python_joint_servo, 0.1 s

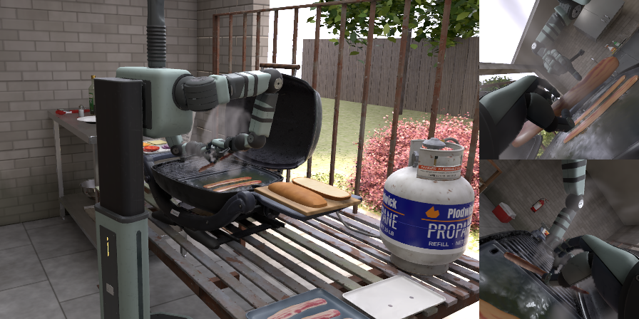R joints 103 8 8 116 -63 5 -102, 350 36 338, 5 57 -82, 7 82 57, 44, tips 13 11 104, 20 68 106, 5 67 105, -8 34 56. L joints 73 28 26 71 -78 -40 -85, 403 57 304, -6 -82 -58, 6 57 -82, 18, tips 14 -17 91, 14 -58 92, 5 -38 54, -9 -36 48. Torso joints 821. Base. Camera -898 -1306 772, 71 67 -24, 69 -72 2
right.servo_j([1.793, 0.145, 0.134, 2.026, -1.099, 0.087, -1.786])
right.gripper.move(0.044)
right.move_thumb(0.013, 0.011, 0.104)
right.move_index(0.020, 0.068, 0.106)
right.move_middle(0.005, 0.067, 0.105)
right.move_ring(-0.008, 0.034, 0.056)
left.servo_j([1.275, 0.494, 0.450, 1.232, -1.370, -0.696, -1.478])
left.gripper.move(0.018)
left.move_thumb(0.014, -0.017, 0.091)
left.move_index(0.014, -0.058, 0.092)
left.move_middle(0.005, -0.038, 0.054)
left.move_ring(-0.009, -0.036, 0.048)
torso.move(0.821)
base.move(0.000, 0.000, 0.000)

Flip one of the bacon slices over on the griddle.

right.servo_j([1.739, 0.124, 0.157, 1.973, -1.090, 0.106, -1.782])
right.move_middle(0.005, 0.068, 0.105)
left.gripper.move(0.003)
left.move_thumb(0.013, -0.019, 0.090)
left.move_index(0.014, -0.053, 0.090)
